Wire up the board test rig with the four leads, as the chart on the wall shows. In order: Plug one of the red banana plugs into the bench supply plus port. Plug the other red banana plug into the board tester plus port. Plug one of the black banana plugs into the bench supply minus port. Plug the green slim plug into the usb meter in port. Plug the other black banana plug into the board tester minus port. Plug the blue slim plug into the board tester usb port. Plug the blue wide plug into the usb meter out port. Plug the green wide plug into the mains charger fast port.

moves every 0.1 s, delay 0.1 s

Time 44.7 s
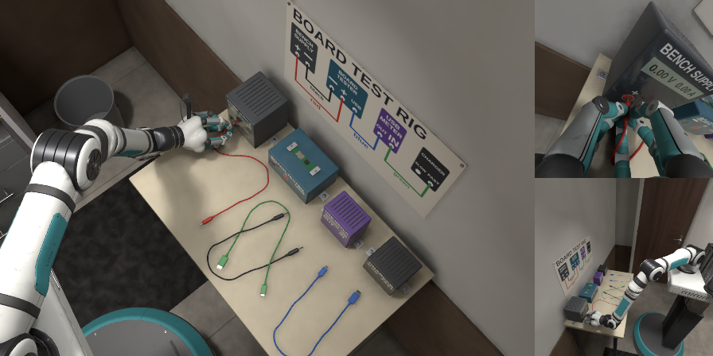C567 R471833429579543543534527410007t500496641i511512641m496517645r489508647l491498646e412720353

hold
R518506509
R519506510
hold
R519506509r524474473l531509474
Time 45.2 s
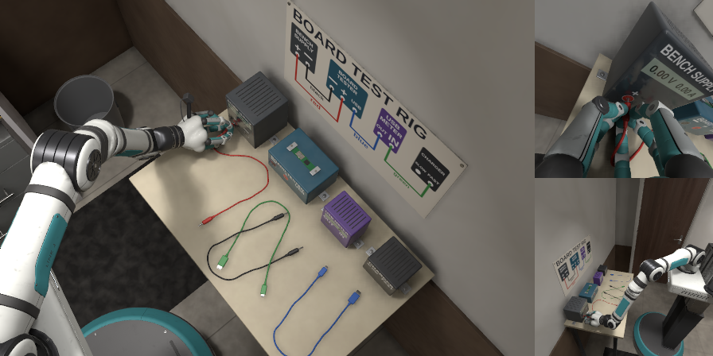C567 R472833430579543543534527410007t500496641i508514638m494517644r490507646l491498646e413721352

hold
Rt500517489m494466476r524474473l532510473
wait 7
R518506508
R519506509
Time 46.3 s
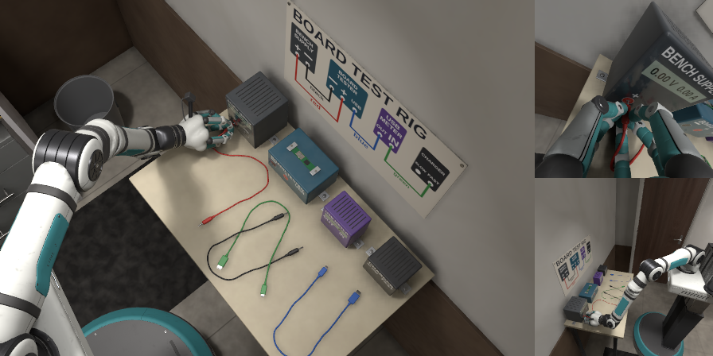C567 R472833430579544543534527410008t500496641i508514638m493517644r490507646l492498646e413720352

hold
hold
hold
R519507509
R521507510
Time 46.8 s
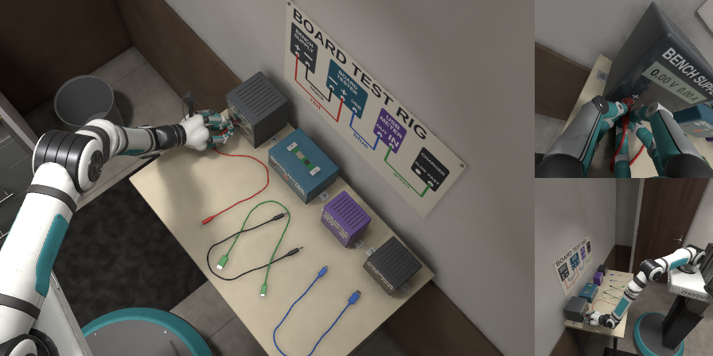C567 R472833430579544543534527410008t500495642i507515637m492517643r490507646l493497645e413721352

hold
Ri478489490m497467478r522477475l527512475
R518507507t500518488i480489491m498468479l527512475
Rt500517488i481488492m498468480r523479476l527512476
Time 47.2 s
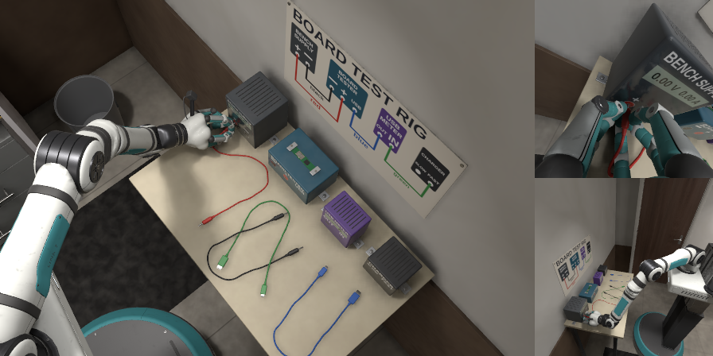C567 R473833431579544543534527410008t500494643i505516635m490516642r490504645l494496645e414721352

Rt500517489i481488493m499469481r522479477l526511477
hold
hold
R507506498
R496505489t500512493i487486498m502473486r517484484l521510484
